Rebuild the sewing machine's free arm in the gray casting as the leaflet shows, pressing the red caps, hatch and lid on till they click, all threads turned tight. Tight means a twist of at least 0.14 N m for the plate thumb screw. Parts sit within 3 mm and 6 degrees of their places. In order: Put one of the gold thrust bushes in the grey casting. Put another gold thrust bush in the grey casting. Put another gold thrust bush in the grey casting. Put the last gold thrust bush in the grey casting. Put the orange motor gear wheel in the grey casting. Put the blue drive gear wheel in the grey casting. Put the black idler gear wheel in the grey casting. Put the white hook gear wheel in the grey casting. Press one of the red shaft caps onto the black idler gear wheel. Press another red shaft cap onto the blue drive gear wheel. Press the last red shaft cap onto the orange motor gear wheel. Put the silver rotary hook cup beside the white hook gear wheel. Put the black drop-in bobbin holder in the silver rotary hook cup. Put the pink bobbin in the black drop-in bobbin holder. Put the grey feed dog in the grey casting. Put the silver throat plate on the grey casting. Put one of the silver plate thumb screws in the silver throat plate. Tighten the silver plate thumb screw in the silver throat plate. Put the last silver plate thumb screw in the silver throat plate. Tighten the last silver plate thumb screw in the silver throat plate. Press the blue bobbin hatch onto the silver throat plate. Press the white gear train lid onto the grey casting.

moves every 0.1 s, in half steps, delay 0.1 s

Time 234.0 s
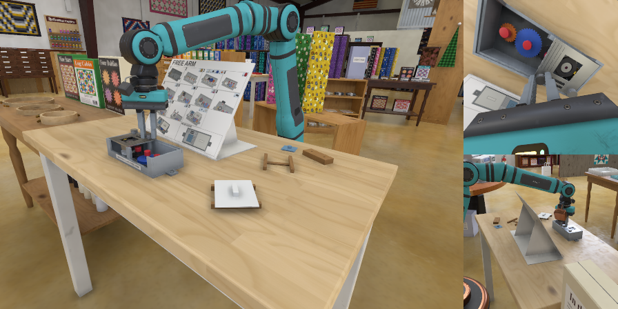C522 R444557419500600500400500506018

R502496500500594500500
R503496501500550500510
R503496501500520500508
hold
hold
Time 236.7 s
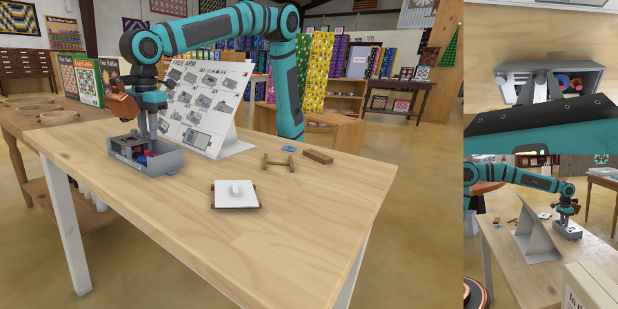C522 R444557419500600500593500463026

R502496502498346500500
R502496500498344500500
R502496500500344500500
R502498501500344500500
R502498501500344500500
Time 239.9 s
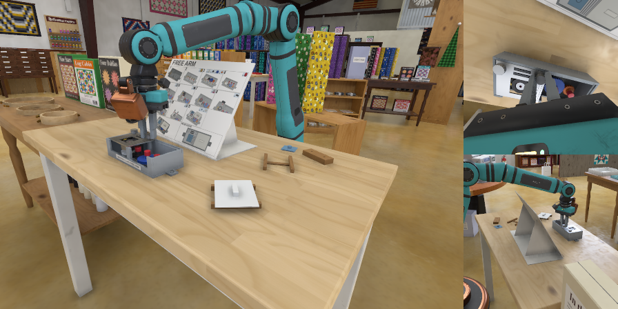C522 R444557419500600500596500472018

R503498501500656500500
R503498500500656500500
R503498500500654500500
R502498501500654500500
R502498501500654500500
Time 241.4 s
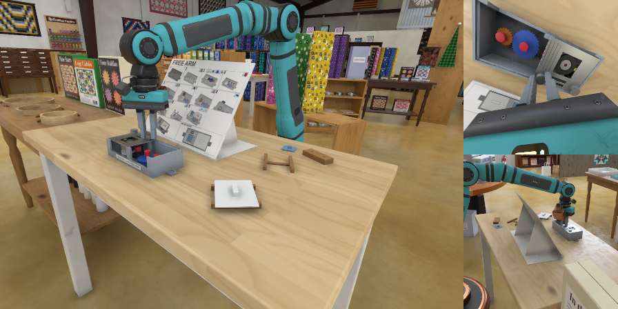C522 R444557419500600500401500517018

R502498499500550500510
R503498501500520500508
hold
hold
hold
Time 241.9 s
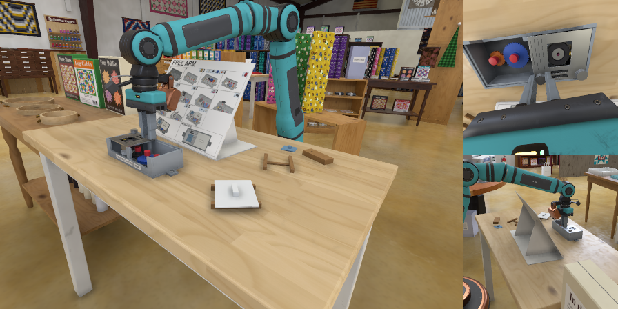C522 R444557419500600500416500554018

hold
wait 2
R503496501500456500500
R503496501500412500500
R502496499500372500500
R502498499498354501500
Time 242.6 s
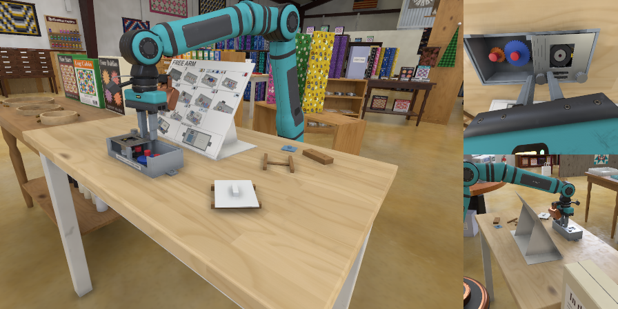C522 R444557419500600500409500541026

R502498500498348500500
R502498502498344500500
R502496502500344500500
R501496503499344502500
R502498501499344502500
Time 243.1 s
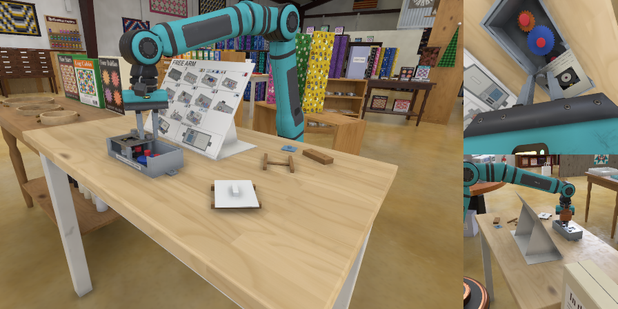C522 R444557419501600500420500440026

R503498500499344501500
R503498500498344501500
R503498501500346500500
R502496502500346500500
R502496502500346500500
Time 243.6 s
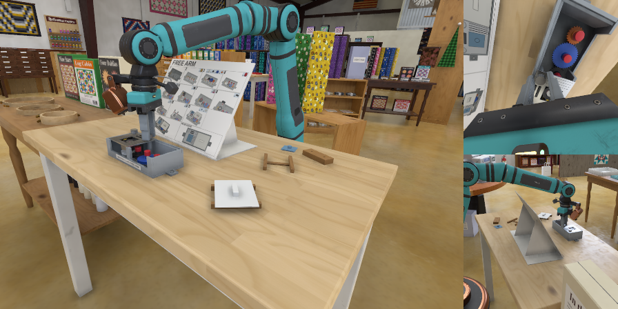C522 R444557419500600500498500400026

R502496500498344502500
R502498501497344501500
R502498501497344501500
R501498501500344500500
R501498502500344500500
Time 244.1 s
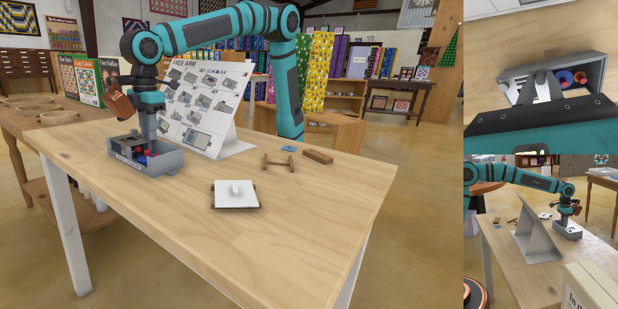C522 R444557419500600500589500454026

R502496499500344500500
R502496500500346500500
R502496500500346500500
R502498500500346500500
R502498501500344500500
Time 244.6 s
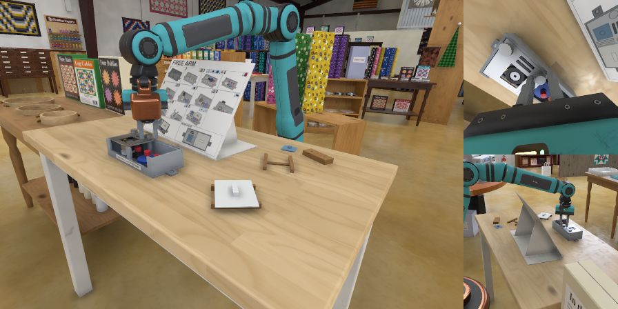C522 R444557419500600500587500550026

R502498501500344500500
R501498501500344500500
R503496501500344500500
R503496501500346500500
R502496500500366500500
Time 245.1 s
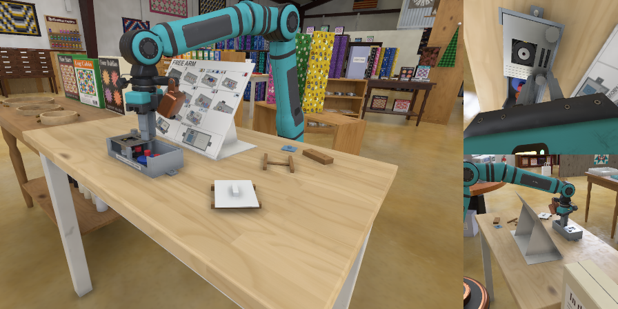C522 R444557419500600500514500599026

R502498500500408500500
R502498500500450500474
hold
hold
hold
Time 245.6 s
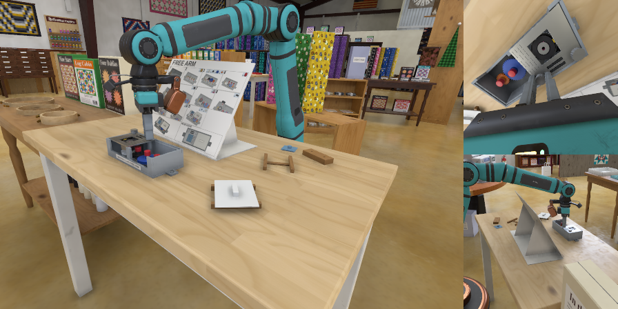C522 R444557419500600500455500590018

hold
hold
R502498501500544500500
R502498501500588500500
R502498501500628500500
R502498501500646500500
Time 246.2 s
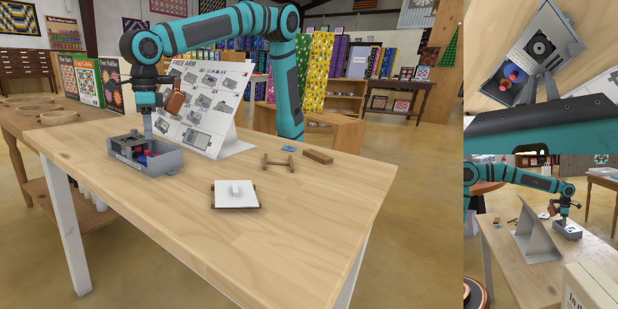C522 R444557419500600500477500597018

R502498500500652500500
R502498500500654500500
R502498500500656500500
R503498501500656500500
R503498500500656500500
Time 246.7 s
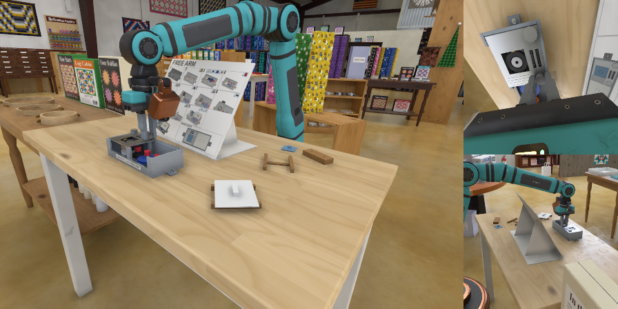C522 R444557419500600500575500566018

R503498500500656500500
R502498501500656500500
R502498501500656500500
R502498500500654500500
R502498500500654500500
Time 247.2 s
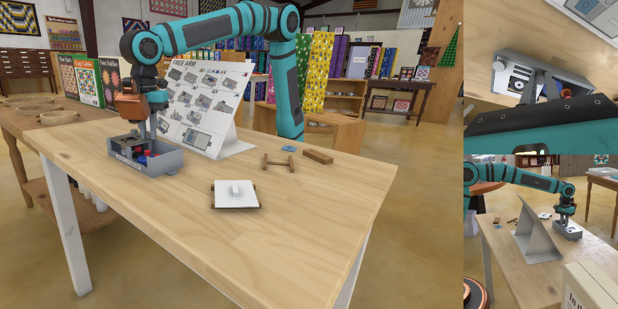C522 R444557419500600500598500481018

R502498499500654500500
R503498501500656500500
R503498500500656500500
R503498500500656500500
R502498501500656500500
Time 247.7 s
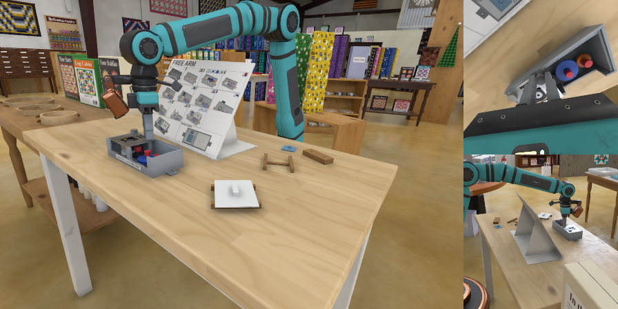C522 R444557419500600500527500404018

R502498501500656500500
R502498500500656500500
R502498500500656500500
R503498501500656500500
R503498501500654500500
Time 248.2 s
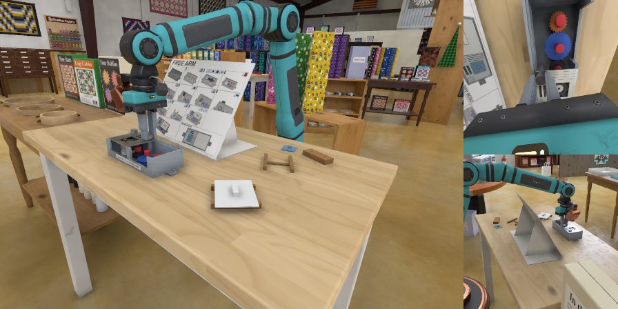C522 R444557419500600500441500419018

R503498500500654500500
R503498500500654500500
R502498501501656498500
R502498500500656498500
R502498500500636498500
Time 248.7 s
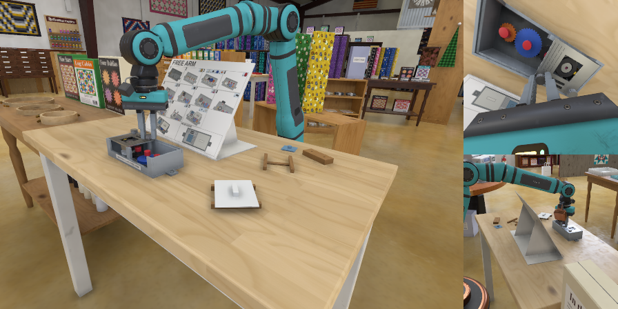C522 R444557419500600500400500506018

R502498500500594498500
R503498501500550500510
R503498501500520500508
hold
R503496501
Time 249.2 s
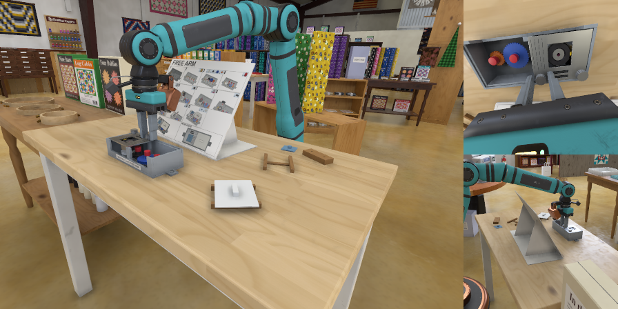C522 R444557419500600500416500554026

hold
hold
R503496501500456500500
R503498501500412500500
R503498501498372501500
R503498501498354501500
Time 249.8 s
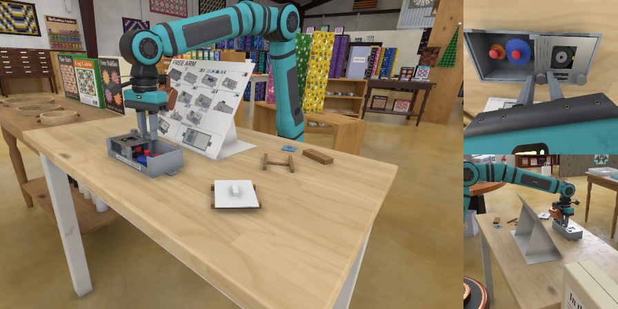C522 R444557419500600500406500533026

R502496501498348500500
R502496502500346500500
R500496500500346500500
R500498500500346500500
R502498501499346502500
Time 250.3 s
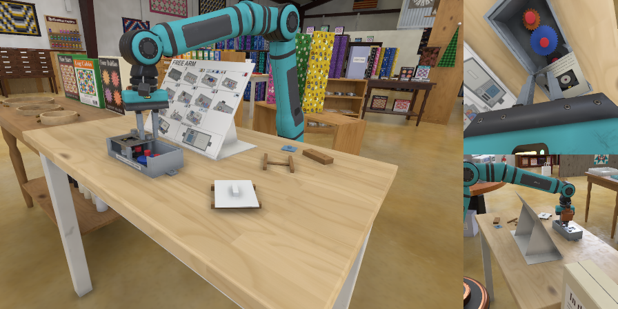C522 R444557419501600500426501433026

R501498501499346501500
R503496500498346501500
R503496501498346501500
R502498501500344500500
R502498502500344500500
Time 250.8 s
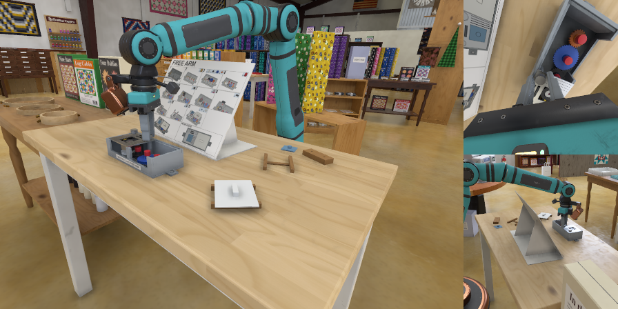C522 R444557419500600500507500400026

R502498500500344500500
R502498501497346501500
R502496501497346501500
R501496501497346500500
R503496501500346500500
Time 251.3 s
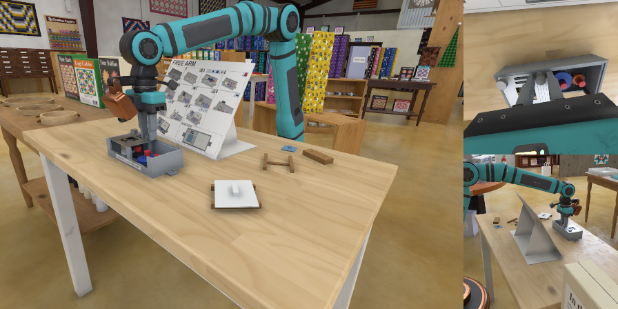C522 R444557419500600500588500452026

R502498499500346500500
R502498500500346500500
R502498500500346500500
R502498500500350500500
R502498501500386500500
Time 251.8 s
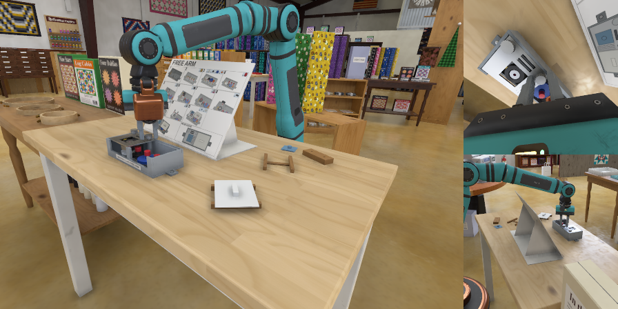C522 R444557419500600500588500548026

R502496501500430500474
R501496501500468500500
hold
hold
hold
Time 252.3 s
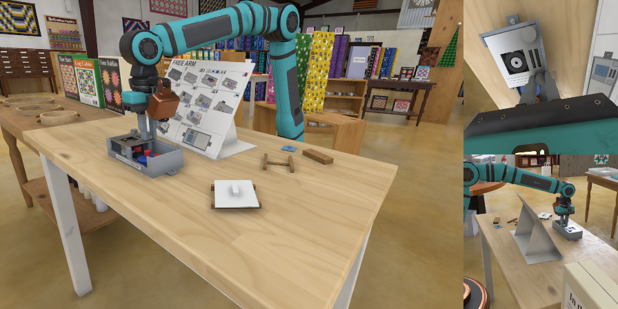C522 R444557419500600500562500579018

hold
R501496502500544500500
R501496502500588500500
R501496502500628500500
R501496501500646500500
R502496501500652500500
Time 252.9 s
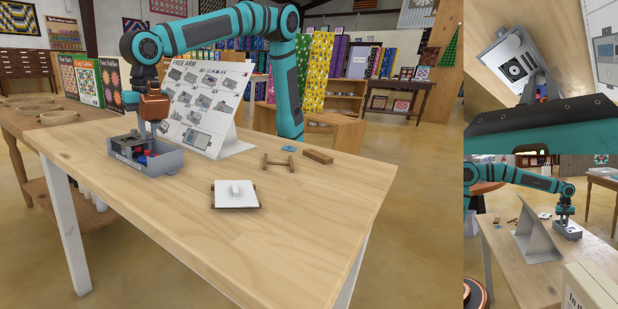C522 R444557419500600500588500547018

R502496501500654500500
R502496500500654500500
R502496502500654500500
R502496502500654500500
R503496501500654500500
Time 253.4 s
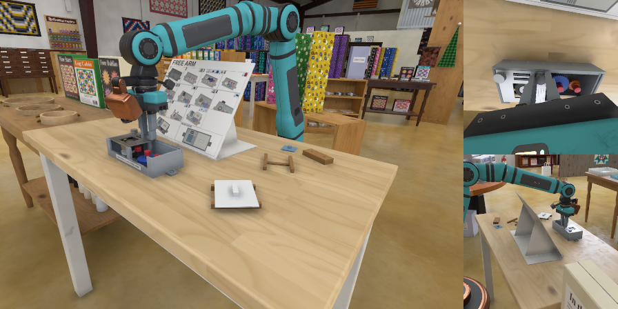C522 R444557419500600500582500443018

R503496500500654500500
R503496500500654500500
R503496502501654498500
R504496501501656498500
R504496501500656498500
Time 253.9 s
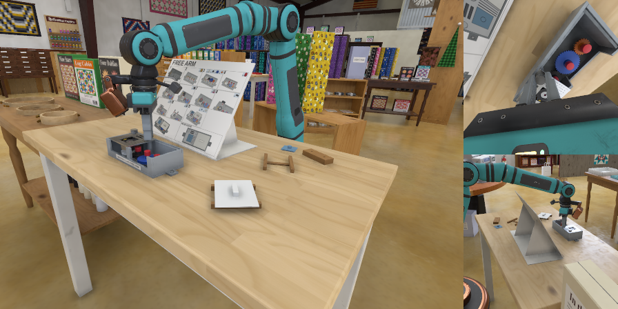C522 R444557419500600500507500400018

R504496500500656500500
R502496501500654500500
R503496501502656499500
R501498502502654499500
R501498501501656499500
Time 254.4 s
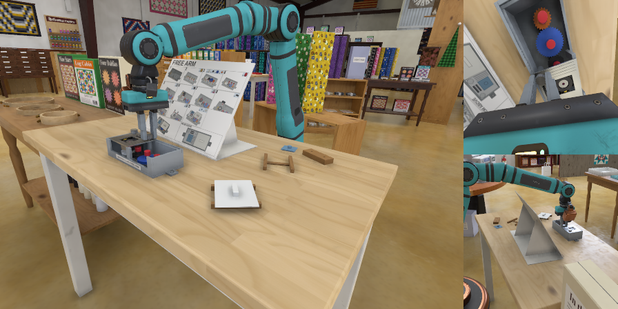C522 R444557419500600499420500440018

R502498501501656498500
R502498501500656500500
R502498500500652500500
R502498500500616500500
R502498501500572500500
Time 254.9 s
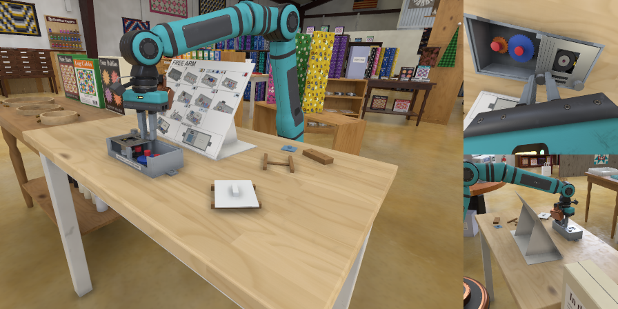C522 R444557419500600500409500542019

hold
hold
hold
hold
R503498501500502500510
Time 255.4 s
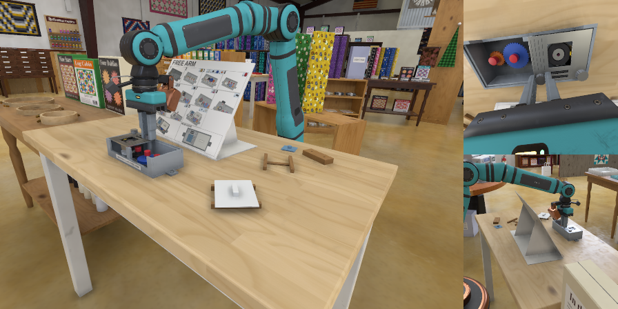C522 R444557419500600500416500554018

R503498501500502500508
hold
hold
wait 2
R503474501500498500500
R512452497500496500500
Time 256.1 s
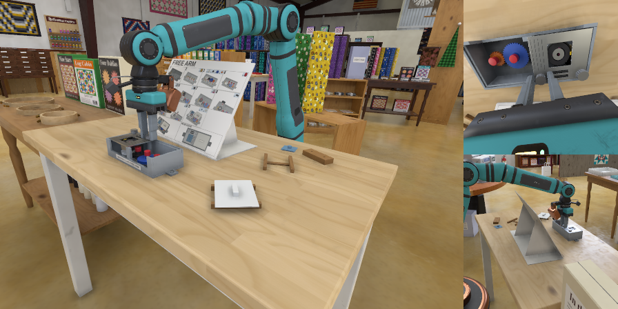C522 R444557419500600500416500555026

R546428487500486500500
R589422471500474500500
R630430456500462500500
R657446448500452500500
R671464443500444500500
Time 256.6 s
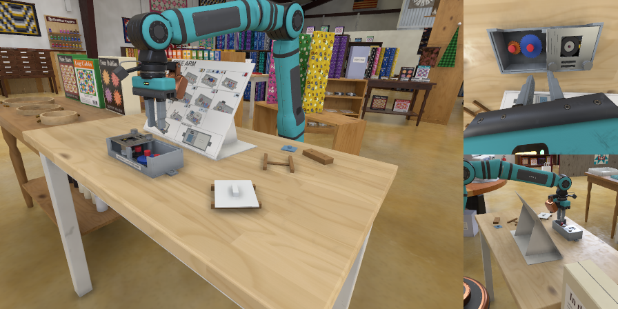C522 R456546415500600500410500543026

R678478443500438500500
R682486443499434498500
R682492447499430498500
R685496453500430498500
R685500463500430498500
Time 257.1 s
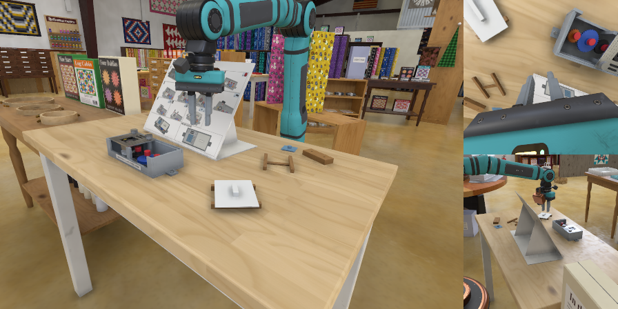C522 R489542404500600500400500504026

R688504477500430498500
R687508495498432498500
R685516520498436500500
R678522546498442499500
R666532576498452499500
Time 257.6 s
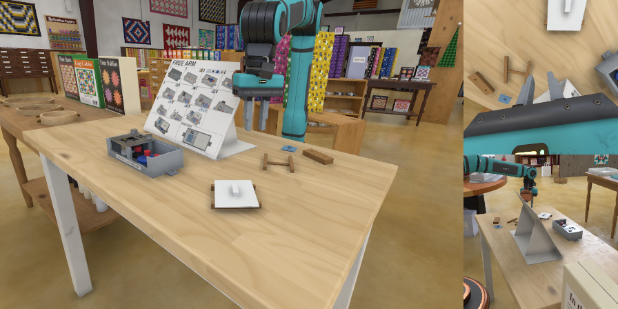C522 R520543401500600500406500465026

R649540602501462498500
R622548627501474498500
R597556645
R563560659
R536562660
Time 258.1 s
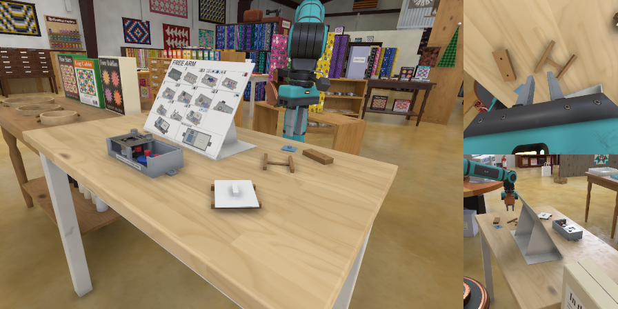C522 R548552421499600500418500443026

R517554641
R505542611
R504526571
hold
hold
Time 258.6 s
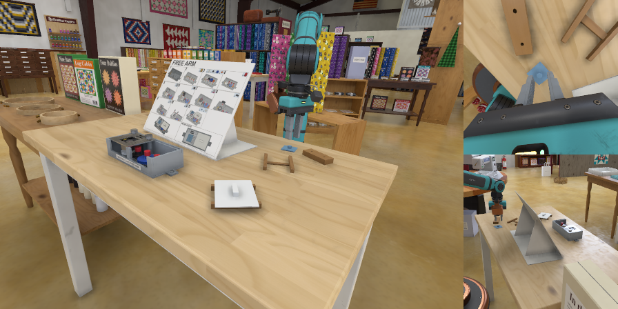C522 R551561444500600500418500443026

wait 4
R499498502
hold
hold
R496512502500502500500
R496524502500504500500
R496538502
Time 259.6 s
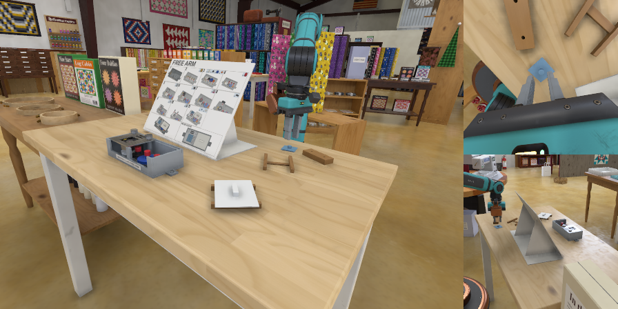C522 R551561445500600500418500443026

R499542502
R499536502
R501528503
hold
hold
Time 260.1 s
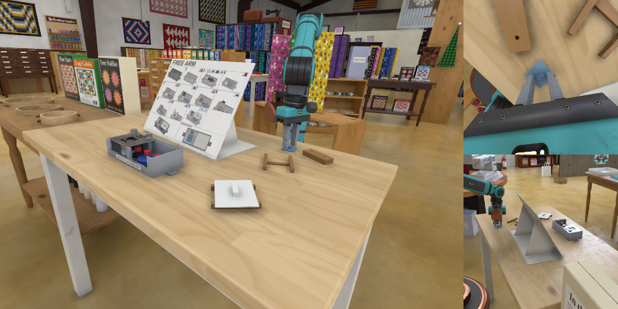C522 R551569445500600500417500444026

hold
hold
R500498500498500499473
hold
hold
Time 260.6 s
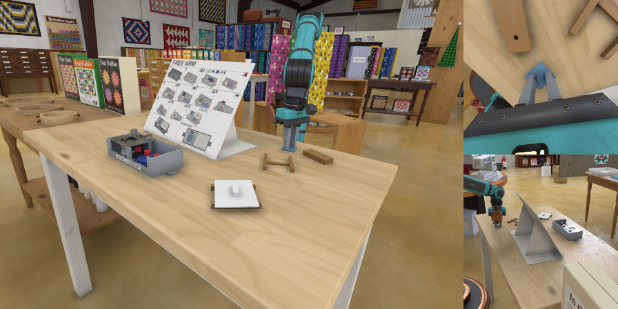C522 R551570445500600500417500444013

hold
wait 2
R501478503
R501452498
R501414481
R503384456
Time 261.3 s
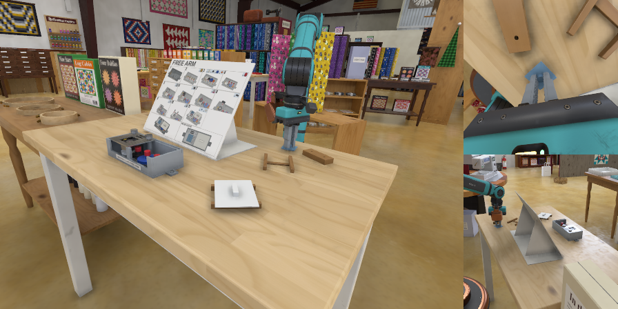C522 R551568445501600500417500444012

R501374419
R501378387
R484386369
R466392364
R435392377500500500500
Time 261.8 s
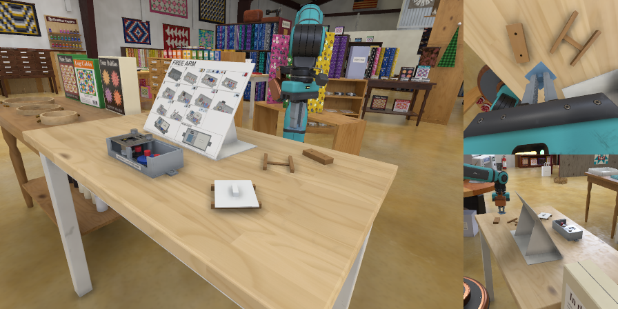C522 R550546430500600500417500444012

R409394395
R377410422
R350432447
R330462470
R319486486
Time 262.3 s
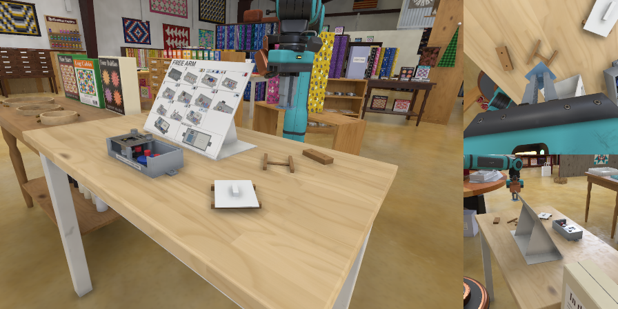C522 R531527410501600500417501444012

R314506500
R313522509499502502500
R316532516501510503500
R316538519501520503500
R318542521501530503500
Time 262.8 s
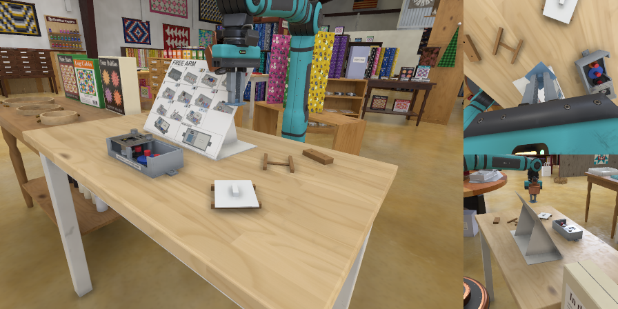C522 R500529410501600500417501445012

R320546524501536503500
R319550526499532502500
R321554525499524502500
R323558527499516502500
R324560526
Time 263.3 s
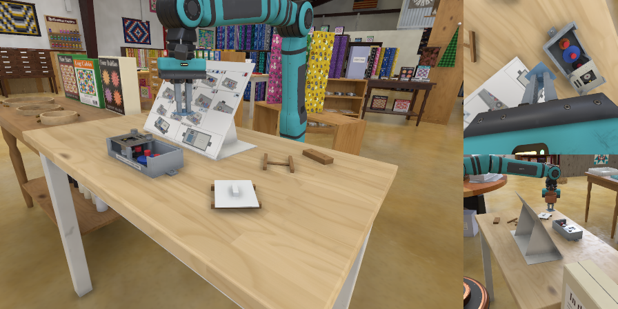C522 R467537413501600500408501461012

R331566525501504503500
R341570525
R373570520
R409564515
R447544510
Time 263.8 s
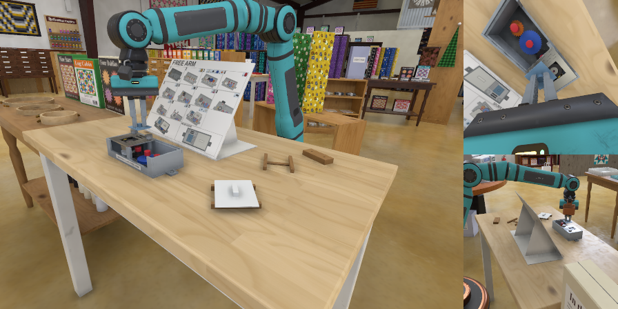C522 R434551418501600500406501465012

hold
R490510503
hold
R502500501
hold
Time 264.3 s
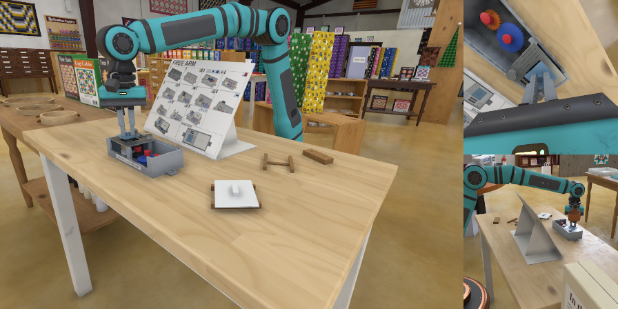C522 R430555418500600500406500465012

hold
hold
R504496500
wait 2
R505498498
R508500496
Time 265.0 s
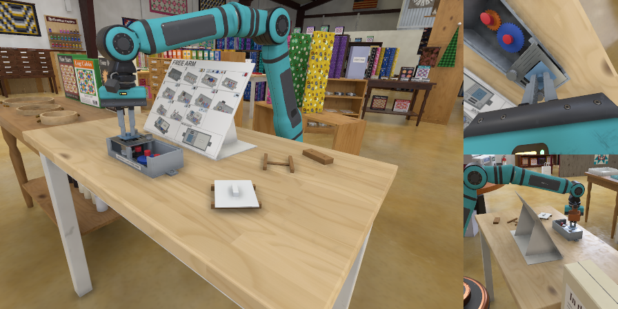C522 R430555418500600500406500465012

R508506496
R505510498
hold
hold
hold
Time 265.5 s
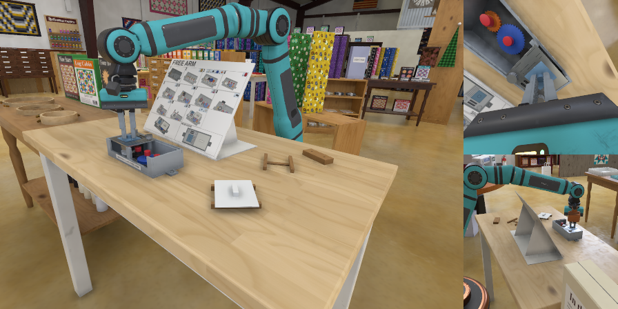C522 R430557418500600500406500465012

hold
R504502501
R504508501
R504514501
R502518501
hold
R502518501
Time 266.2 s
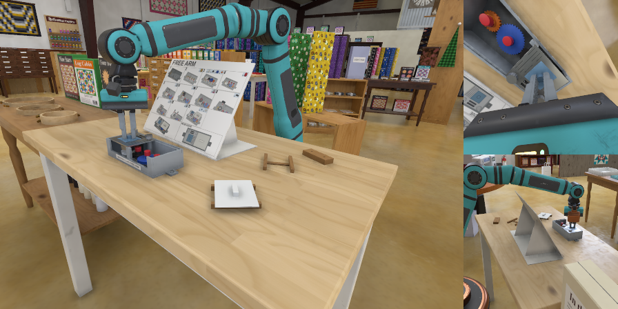C522 R430557418500600500406499465012

hold
hold
R504504501
R504494501
R504492501
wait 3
R504492501500500500510
R504492501500500500508
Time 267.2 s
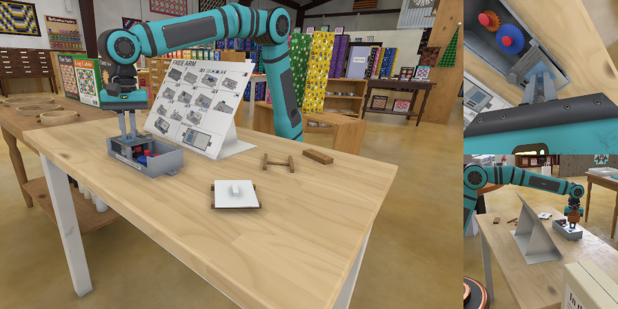C522 R430557418500600500406500465012

hold
hold
hold
hold
R505478498
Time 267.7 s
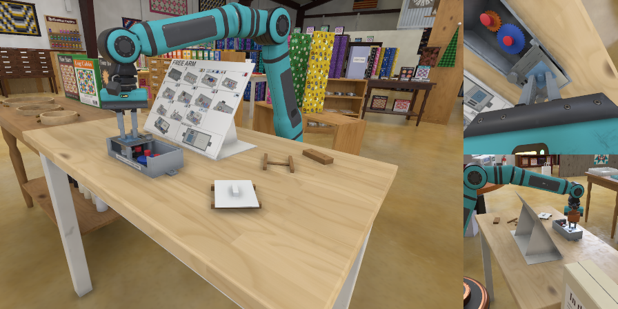C522 R430557418500600500406500465020

R514460490500502500500
R546450468500504500500
R581454443500508500500
R614468421500510500500
R634482405500512500505
